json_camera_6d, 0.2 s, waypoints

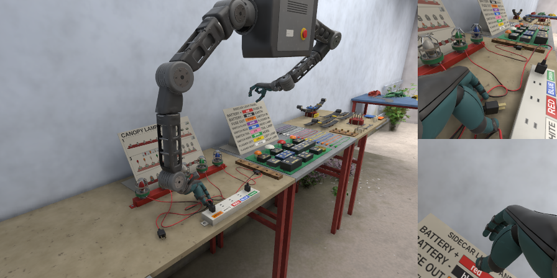R 284 -261 1553, -44 67 60, -66 -69 29, 42, tips 15 18 124, 24 75 126, 6 75 125, -10 40 66. L -3 255 1017, 58 78 24, -3 31 -95, 26, tips 15 -18 124, 15 -76 125, 6 -44 74, -10 -40 66. Base. Camera 588, -2 -95 -32
{"right": {"position": [0.284, -0.261, 1.553], "rotation": [-0.610, 0.273, -0.744, -0.662, -0.691, 0.289], "gripper": 0.042, "thumb": [0.015, 0.018, 0.124], "index": [0.024, 0.075, 0.126], "middle": [0.006, 0.075, 0.125], "ring": [-0.010, 0.040, 0.066]}, "left": {"position": [-0.003, 0.255, 1.017], "rotation": [0.812, -0.547, -0.205, -0.030, 0.311, -0.950], "gripper": 0.026, "thumb": [0.015, -0.018, 0.124], "index": [0.015, -0.076, 0.125], "middle": [0.006, -0.044, 0.074], "ring": [-0.010, -0.040, 0.066]}, "base": [0.000, 0.000, 0.000]}

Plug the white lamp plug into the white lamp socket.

{"right": {"position": [0.284, -0.261, 1.553], "rotation": [-0.610, 0.273, -0.744, -0.662, -0.691, 0.289], "gripper": 0.042, "thumb": [0.015, 0.018, 0.124], "index": [0.024, 0.075, 0.126], "middle": [0.006, 0.075, 0.125], "ring": [-0.010, 0.040, 0.066]}, "left": {"position": [-0.004, 0.252, 1.016], "rotation": [0.812, -0.547, -0.204, -0.030, 0.310, -0.950], "gripper": 0.026, "thumb": [0.015, -0.018, 0.124], "index": [0.015, -0.076, 0.125], "middle": [0.006, -0.044, 0.075], "ring": [-0.010, -0.040, 0.066]}, "base": [0.000, 0.000, 0.000]}
